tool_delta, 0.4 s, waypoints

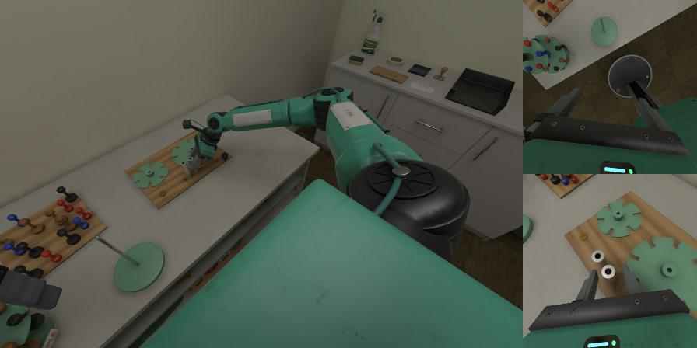R -268 616 559, -61 76 -20, -31 -1 95, 45. L -287 257 32, 0 100 0, 99 0 14, 110. Base. Camera 687, 0 78 63, 100 0 0

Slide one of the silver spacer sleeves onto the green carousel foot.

R500501506500500500500 L500500500 B500500500
